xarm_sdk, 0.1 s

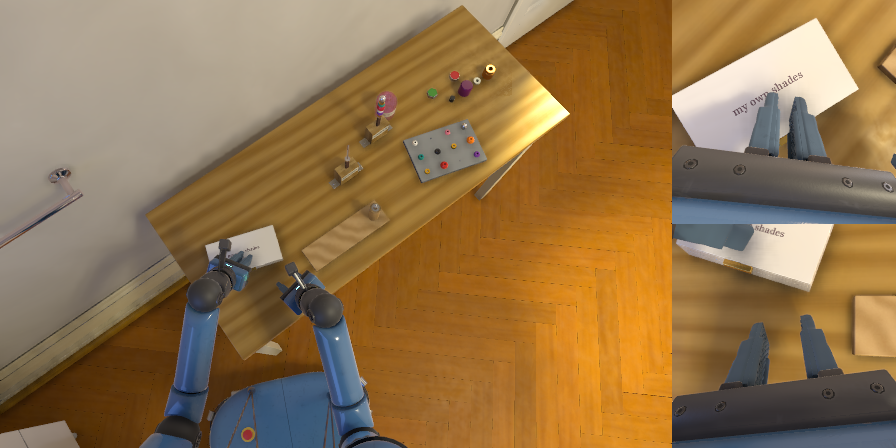R 481 -120 842, 50 35 -79, 57 -82 0, 34. L 564 -16 837, 48 -32 -81, -56 -83 0, 14. Base. Camera 254 -191 2089, 27 -6 -96, -21 -98 1
right.set_servo_cartesian([480.6, -120.5, 842.4, -179.8, -38.1, 34.8])
right.set_gripper_position(310)
left.set_servo_cartesian([563.8, -16.4, 837.0, -179.8, -35.5, -34.1])
left.set_gripper_position(130)
base.move(0.0, 0.0, 0.0)

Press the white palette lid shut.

right.set_servo_cartesian([479.8, -120.2, 842.6, -179.9, -38.1, 34.8])
left.set_servo_cartesian([549.0, -7.5, 864.7, -179.8, -35.5, -34.1])
left.set_gripper_position(490)
base.move(-0.2, 0.1, 0.0)
